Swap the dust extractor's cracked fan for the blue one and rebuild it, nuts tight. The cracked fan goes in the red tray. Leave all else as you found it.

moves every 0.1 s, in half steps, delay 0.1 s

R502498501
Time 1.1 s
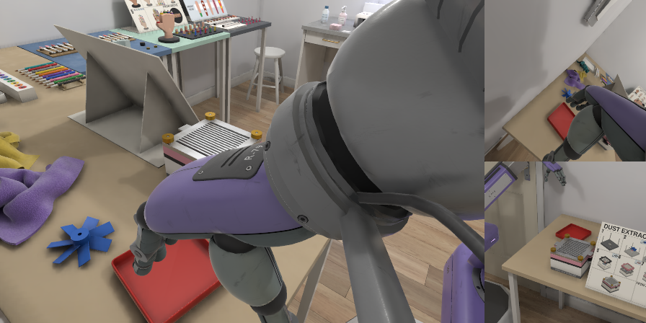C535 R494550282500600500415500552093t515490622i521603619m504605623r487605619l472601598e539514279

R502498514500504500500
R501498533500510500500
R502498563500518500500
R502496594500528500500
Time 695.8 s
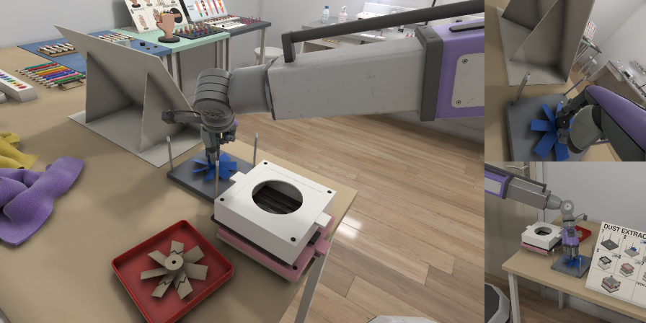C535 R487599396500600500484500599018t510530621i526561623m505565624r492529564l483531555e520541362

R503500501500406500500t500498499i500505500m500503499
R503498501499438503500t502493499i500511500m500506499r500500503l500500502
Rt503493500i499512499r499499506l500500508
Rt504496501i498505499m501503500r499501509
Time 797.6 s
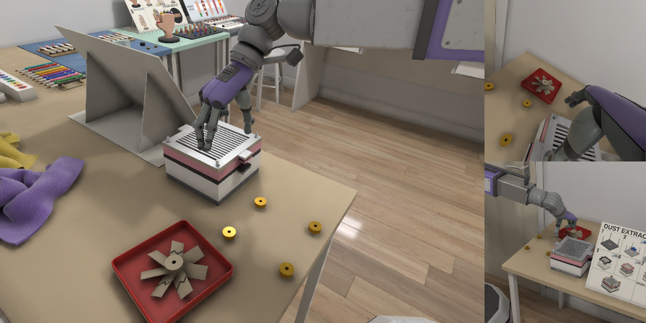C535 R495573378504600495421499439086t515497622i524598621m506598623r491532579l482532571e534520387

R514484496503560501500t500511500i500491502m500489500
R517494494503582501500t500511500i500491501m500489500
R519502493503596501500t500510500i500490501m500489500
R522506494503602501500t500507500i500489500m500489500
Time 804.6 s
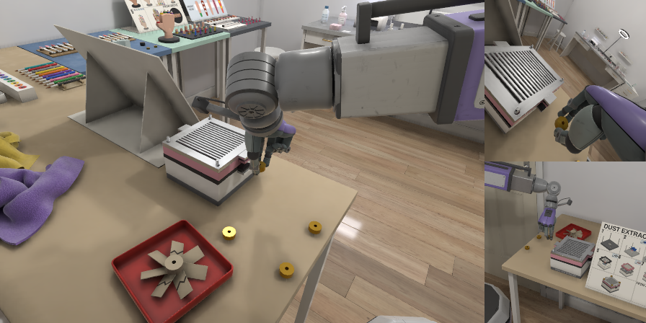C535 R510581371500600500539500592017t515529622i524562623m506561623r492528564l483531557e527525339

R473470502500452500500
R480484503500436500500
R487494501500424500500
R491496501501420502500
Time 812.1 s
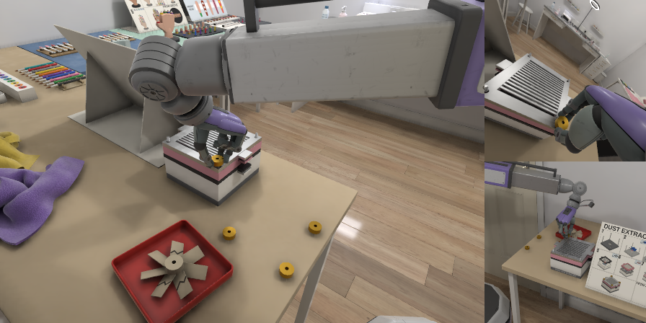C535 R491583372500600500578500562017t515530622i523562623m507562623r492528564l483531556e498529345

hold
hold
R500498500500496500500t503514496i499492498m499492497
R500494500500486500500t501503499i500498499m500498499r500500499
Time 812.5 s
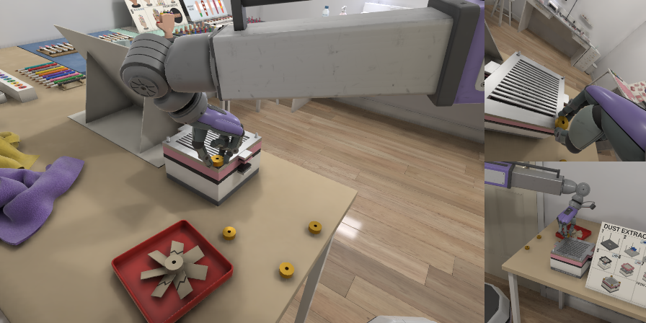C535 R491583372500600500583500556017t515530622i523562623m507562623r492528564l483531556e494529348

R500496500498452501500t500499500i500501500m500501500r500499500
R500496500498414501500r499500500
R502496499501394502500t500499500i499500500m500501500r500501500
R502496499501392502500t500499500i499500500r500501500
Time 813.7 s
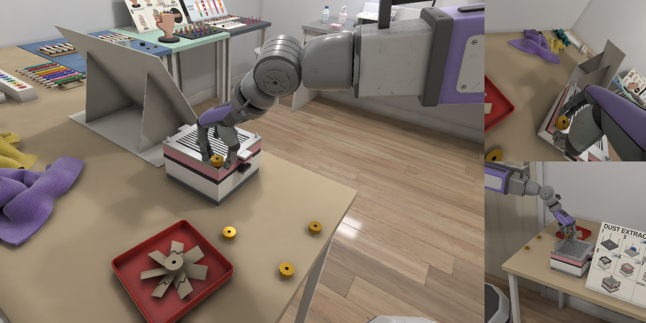C535 R491583372502600500415502553032t515524622i524571623m507571623r492530575l482531566e538527350

R502496503498400504500r500501502l500501502
R501496502497396502500l500501502
R501496502497392502500
R499496503497390502500
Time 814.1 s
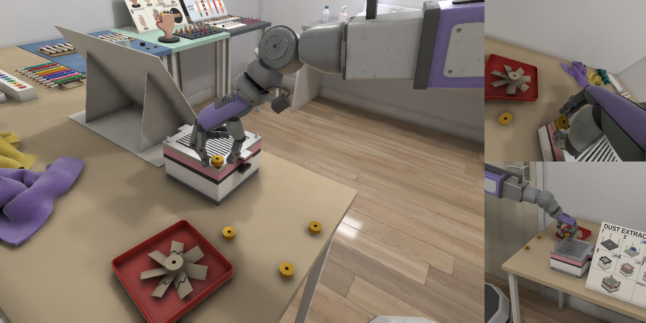C535 R491583372502600501402502482032t515524622i524571623m507571623r492531578l482532570e540527366

R499496503497392502500
R501498502498392501500
R501498502497392499500
R501498502497392499500
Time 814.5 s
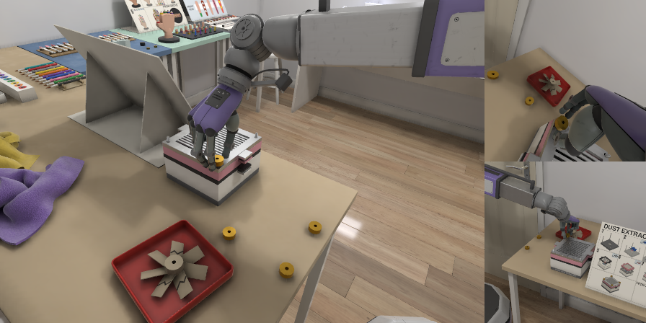C535 R491583372500600501444501417032t515524622i524571623m507571623r492531578l482532570e527528382

R500498500497392499500
R502498499499394498500
R500498500499422498500
R500498500499464498500
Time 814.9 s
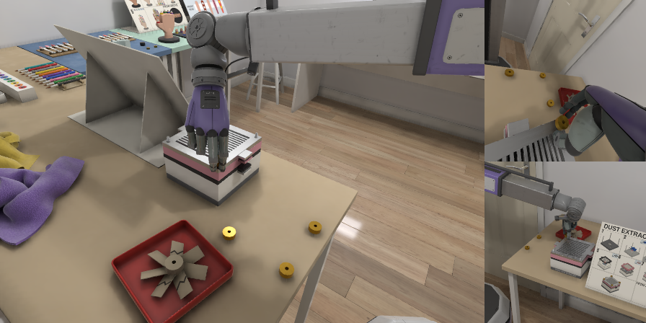C535 R491583372499600500516501401032t515524622i524571623m507571623r492531578l482532570e507529387

hold
hold
Rt500501500i500499500m500498500
Rt500504500i500495500m500495500
Rt500505500i500494500m500494500
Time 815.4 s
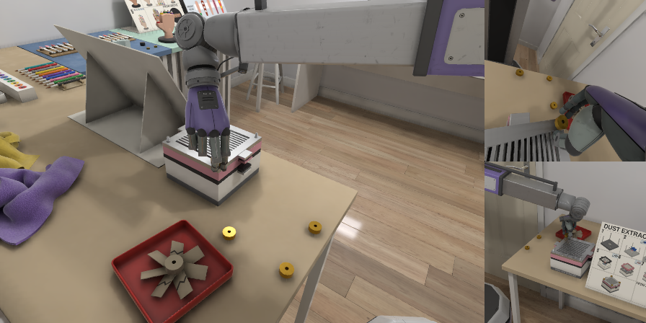C535 R491583372500600500524500403031t515524622i524570623m507570623r492531578l482532570e503529387

Rt500505500i500494500m500494500
Rt500504500i500494500m500494500
Rt500501500i500494499m500494500
Rt500502499i499498499m500498499
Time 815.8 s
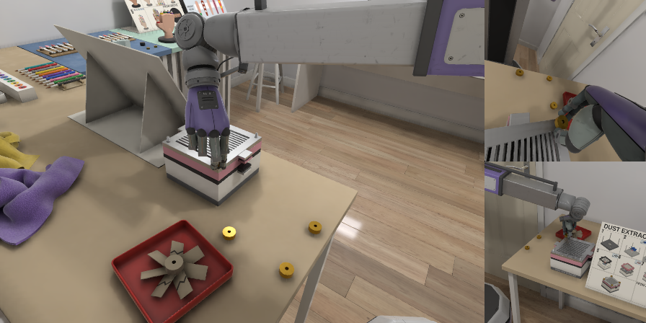C535 R491583372500600500524500403020t515529622i524564623m507563624r492531578l482532570e503529387

Rt501510497i499495499m499495498r500500498l501500499
Rt502519494i498491498m499492496r500499496l501499496
Rt502522492i498489497m499489495
Rt502520492i498488497r500499496l501499496
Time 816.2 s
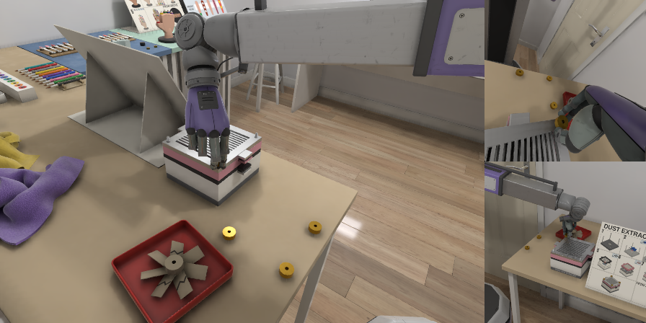C535 R491583372500600500524500403018t515530622i524563623m506562623r492531576l482532568e503529387

R503498501500530500500t503520492m500489495r500499496l502499496
R503498501500574500500i498488497r500499496
R504496500500600500500i498487497r500499496l501500496
R504496500500608500500r500499496l501499496
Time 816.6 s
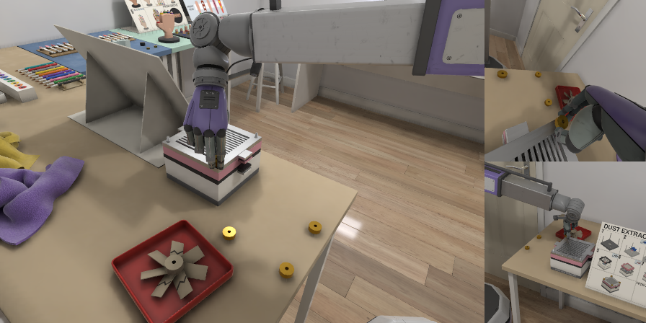C535 R490583372500600500490500401017t515531622i524563623m507562623r492529572l484531563e509529388

R503498501501610502500
R503498501501608502500t504521492i498489497r500499496l500500497
R504496500501608502500
R504498500501608502500r500500496
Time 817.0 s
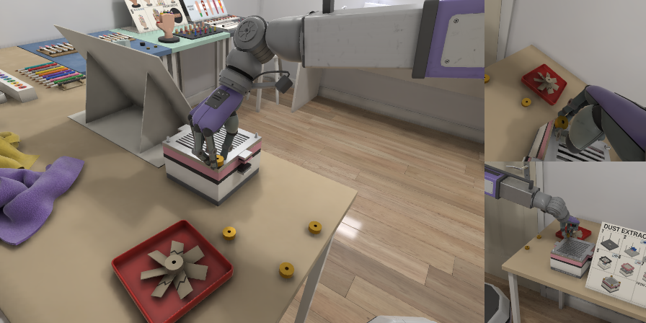C535 R490583372501600500421501438017t514530622i524562623m507562623r492528568l484530558e529528382

R504498500501608502500
R504498500503608501500
R503498498504604502500t505521492r500500497l500501499
R503496498504600502500
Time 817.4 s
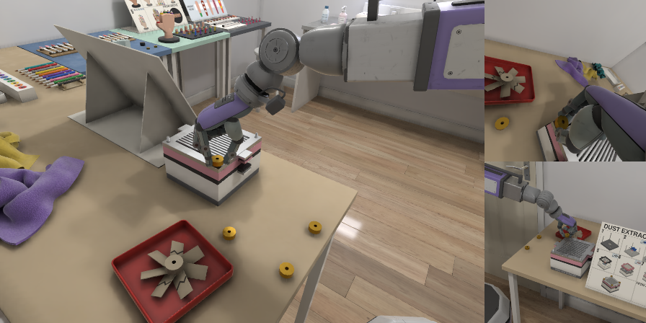C535 R491583372502600499401502511017t514530622i524562623m507562623r492528566l483531557e540528365

R503498498503596501500
R502498499503598501500
R502498499503604501500
R501498497503606501500
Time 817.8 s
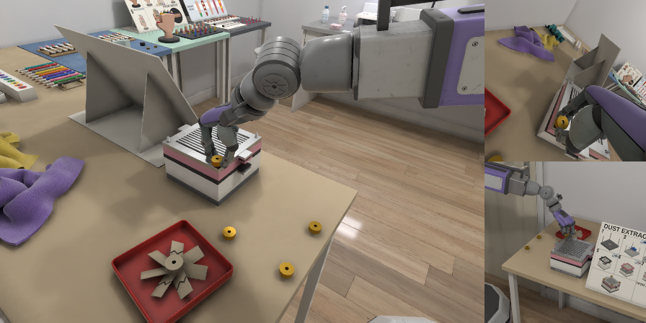C535 R491583372500600499433501574017t514530622i524562623m507562623r492528564l483531556e537528349

R501498497502608499500
R500496500502608499500
R500496500502608499500
R500498500501608497500
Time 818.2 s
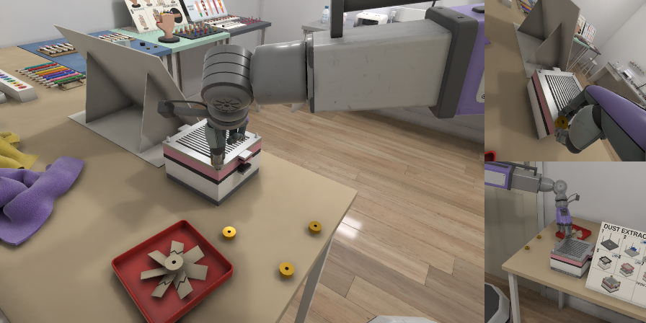C535 R491583372499600500515501599017t514530622i524562623m507562623r492528564l483531556e516528340

R499498498501608497500
R500498500501610497500
R498496501499592498500
R498496501499550498500
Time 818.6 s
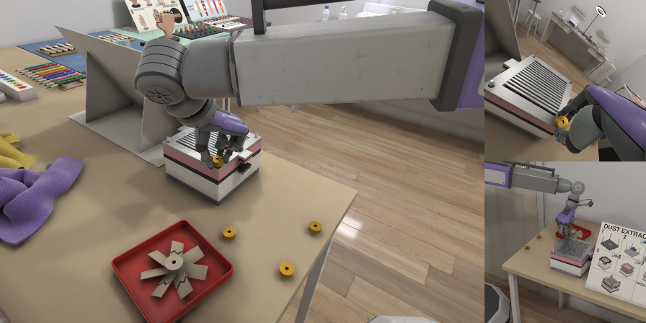C535 R491583372499600500578500562017t514530622i524562623m507562623r492528564l483531556e496529346

R500496500499516498500
R500496500499502498500t506522492r500501498
hold
Rt504513496i499493499m499494498r500500499
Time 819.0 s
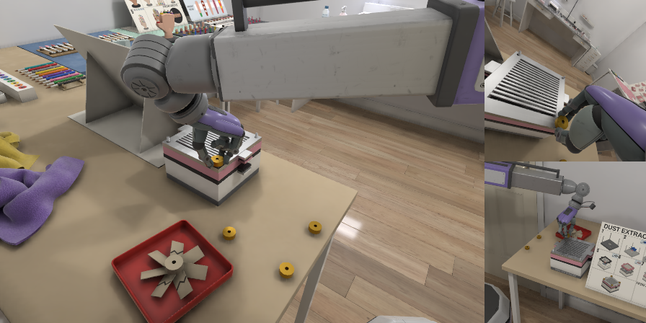C535 R491583372500600500583500556017t514530622i524562623m507562623r492529564l483531556e495529348

R500496500500496500500t500502500i500499500m500499500r500500501
R500494500500476500500t500499500i500501500m500501500
R501494502500438500500
R501496502500408500500t500499499i499500500m500500499
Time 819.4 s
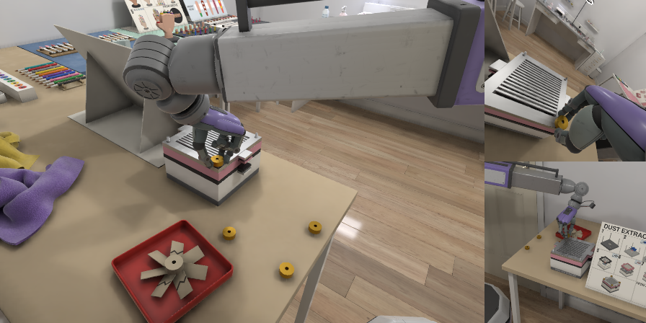C535 R491583372500600500575500566020t514529622i524564623m507564623r492529565l483531556e496529347

R503496501500394500500i500501500m500501499
R502496499501390502500t500496500i500504500m500504500
R502496499499390503500t500494501i500508500m500508500r500500505l500500502
R503498501501394502500t501496500i500506499m500506500r500499506l500500505
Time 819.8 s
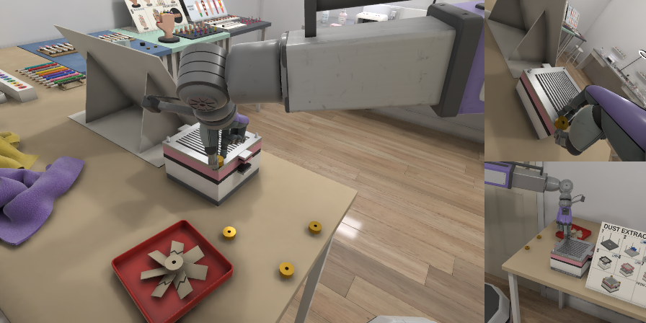C535 R491583372501600500508500600025t514526622i524567623m507566623r492529565l483531556e513528340

R503498501501392502500t501499500i500503499m500503500r499501509l500500507
R503498501499392503500i500500499r499502508l499500510
R503496501499396503500r499503507l499501509
R503496501499398503500
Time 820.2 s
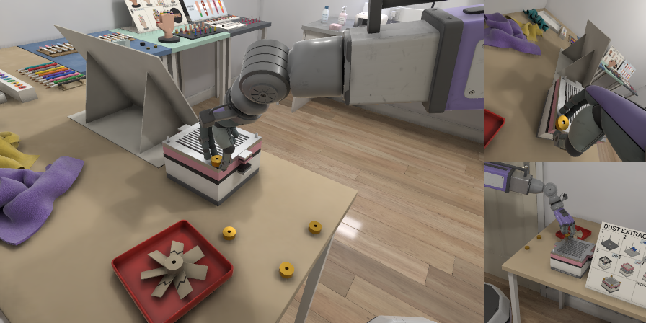C535 R491583372501600500435501576032t515524622i524571623m507571623r492530575l482531565e533528345

R504498502499400503500
R502498503499400503500l500500502
R502496503498400501500
R501496502497394502500
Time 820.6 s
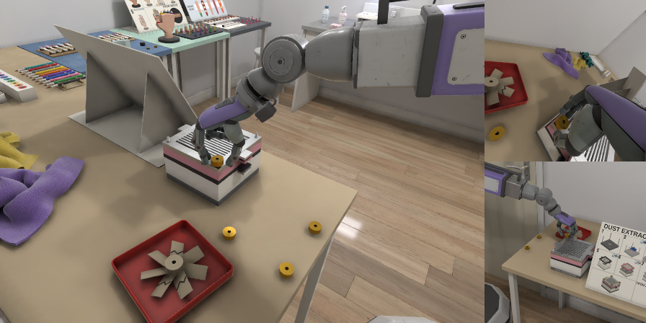C535 R491583372502600501400502505032t515524622i524571623m507571623r491531578l482532570e541527363

R501496502497392502500
R499496503497390502500
R500498500496392500500
R501498502497392499500
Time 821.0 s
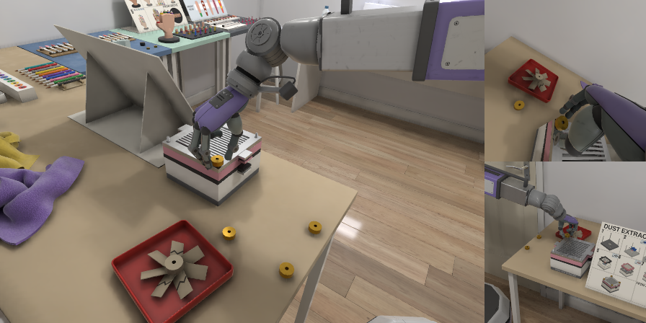C535 R491583372500600501426501433032t515524622i524571623m507571623r491531578l482532570e530528380

R501498502497392499500
R501498502497392499500
R500500500499392498500
R500498500499398498500
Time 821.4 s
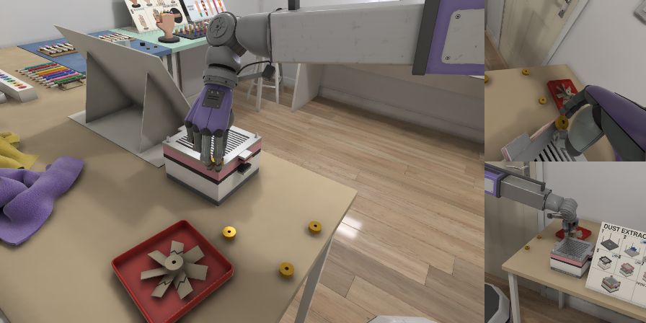C535 R491583372499600501486501401032t515524622i524571623m507571623r491531578l482532570e516529387

R500498500498436497500
hold
R503498501499496498500
hold
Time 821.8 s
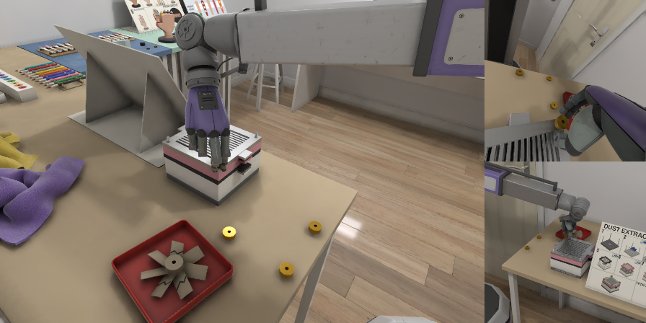C535 R491583372500600500524500403032t515524622i524571623m507571623r491531578l482532570e503529387

Rt500501500m500498500
Rt500505500i500497500m500495500
hold
Rt500504500i500497500m500495500
Rt500504500i500497500m500495500
Ri500497500m500495500
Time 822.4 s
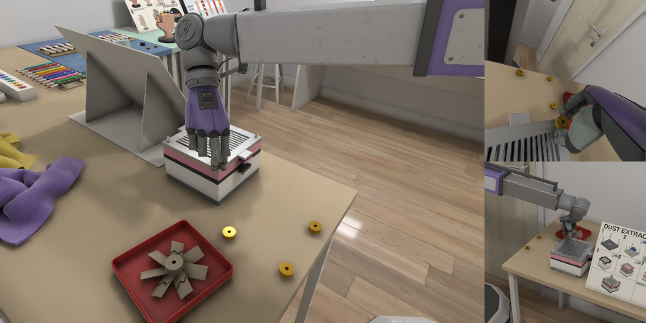C535 R491583372500600500524500403024t515528622i524568623m507566623r491531578l482532570e503529387

Rt500499500i500497500m500497500
Ri500496500m499500500
Ri500496500
Rt500504499i500499500m500497499
Rt501510498i499497499m500494498r500499496l501500498
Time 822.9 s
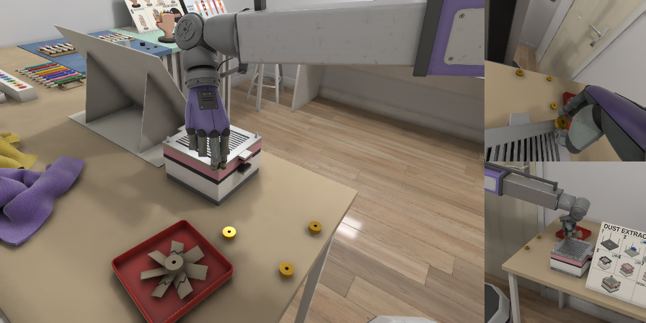C535 R491583372500600500524500403021t515528622i524565623m506564623r491531578l482532570e503529387

Rt501511497m500493498l502499496
R503498501500506500500t501511497i499495499r500499496
R503498501500544500500t501513496i499493498m500492497r500499496l502500496
R503498501500584500500t501514495r500499496l501499496
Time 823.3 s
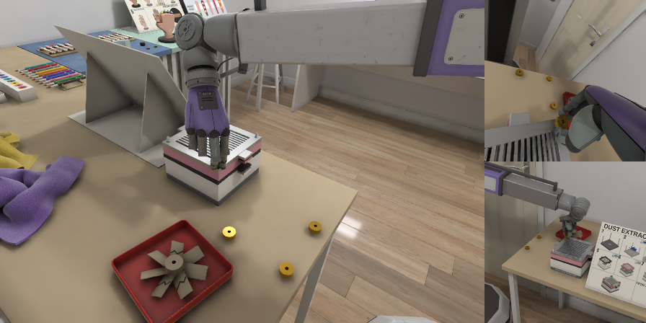C535 R490583372500600500518500402018t515530622i523564623m506562623r491530575l483531566e506529388

R504498500501604502500t502515495i499493498m499491496r500499496l501499496
R504498500501608502500t503517494i499492498m499490496r500499496l501499496
R503496501501608502500t503519493i499492498r500499496l501500497
R503498501501610502500t504520493i499491498m500489496r500499496l501500497
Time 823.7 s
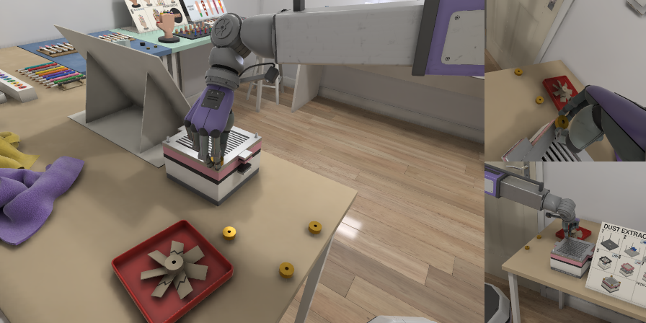C535 R491584372501600500456501410017t514531622i524564622m506562623r492529571l483530562e521529386

R503498498501610502500r500499496
R503498498501608502500r500500496l500501498
R503498498501606502500
R503498498501602502500m499489495r500500497l500501499
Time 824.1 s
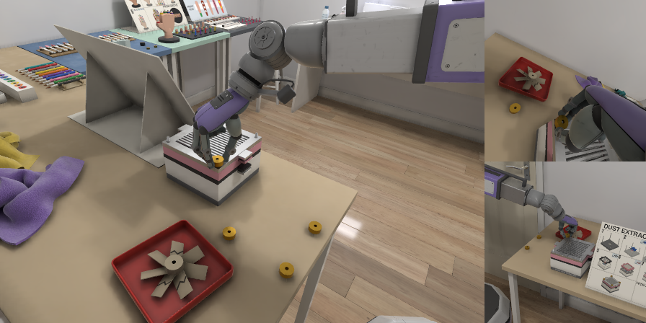C535 R491583372501600500405501470017t514531622i524564623m507562623r492528567l484530558e537528373

R502498499501600502500r500500497
R501498497503596501500
R501498497503596501500
R501498497503600501500
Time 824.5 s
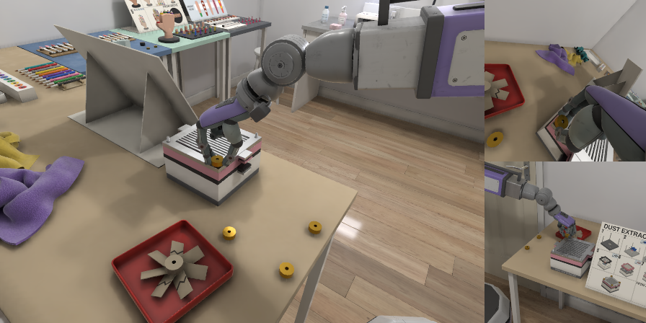C535 R491584372501600499408501540017t515531622i524564623m506562623r492529565l483531557e540528356

R499498498503604501500
R499498498503606501500
R500498500503608498500
R500498500502610499500
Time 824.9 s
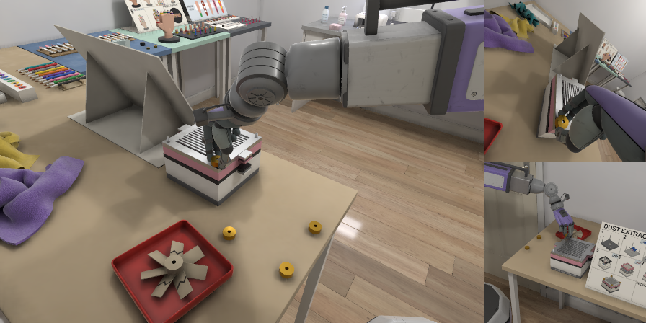C535 R491584372499600499460501592017t514531622i524564623m506562623r492529565l483531556e530528343

R498498501502608499500
R498498501501608497500
R498498501501608497500
R498498501499610498500
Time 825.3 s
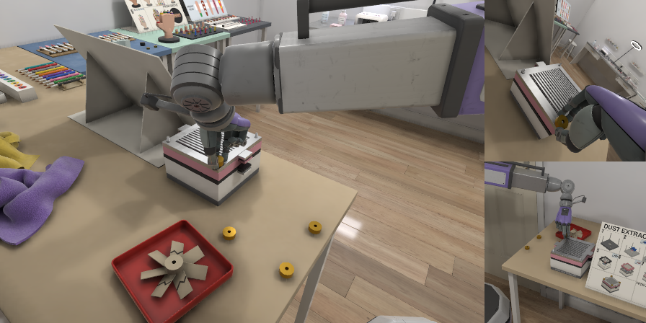C535 R491584372499600500538501593017t514531622i524564623m506562623r492529565l483531556e509529340

R499496503499584498500t505519492r500500498
R499496503501542497500
hold
R501496502499502498500
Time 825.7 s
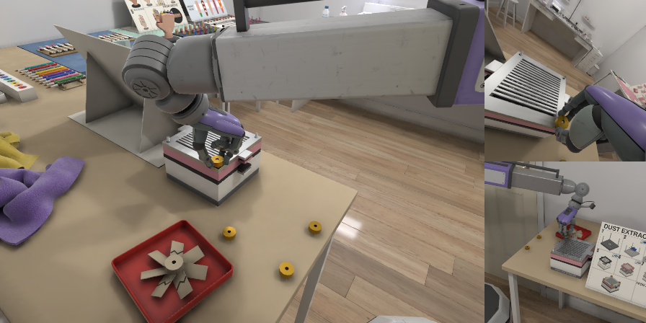C535 R491584372500600500582500557017t514531621i524564623m506562623r492529564l483531556e495529348

hold
hold
R501496502500496500500t503510497i499495499m500494498r500500499
R501494502501486502500t500501500i500501500m500501500r500500501
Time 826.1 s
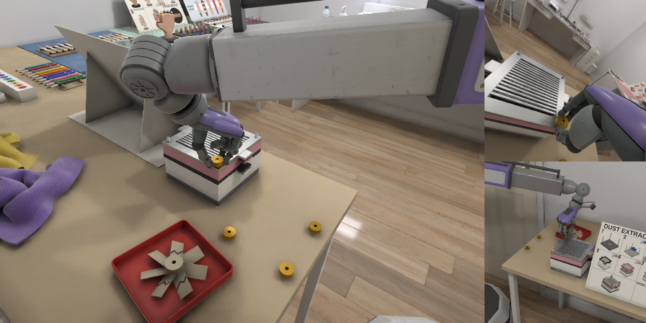C535 R491584372501600500583500556017t515531621i524564623m506562623r492529564l483531556e494529348

R501494502499450503500t500499500r499500500
R501496502498414501500r500500499
R501496502500398500500t500499500i500501500m500500499r500500499
R500496500501394502500m500501500
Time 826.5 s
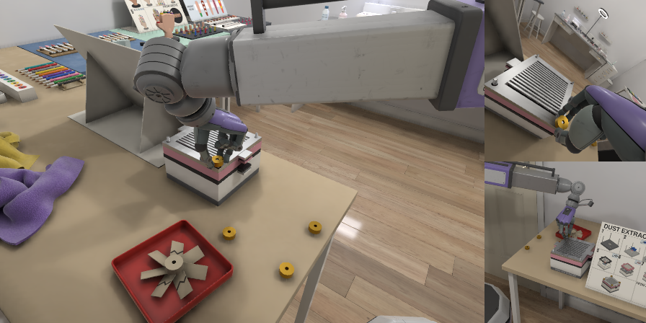C535 R491583372500600499559501581021t515529622i524565623m506564623r492528565l483531557e502529343

R502496499501392502500t500496500i500505500m500505500r500500501l500500501
R504498500501392502500t500495500m500508500r500500504l500500502
R504498500501392502500t500495500m500506500r499502509l499500508
R503498501499394503500t500498500l500499508
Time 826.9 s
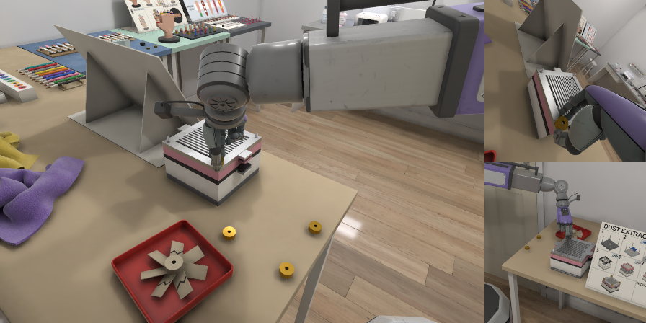C535 R491583372501600499485501599028t515526622i524569623m506568623r492528566l483531557e522528341

R503498501499394503500t500501500m501500500r499502508l499501510
R503498501499396503500t500501500r500501503l500502507
R503496501499400503500m500499500r500501503
R502496503498402504500
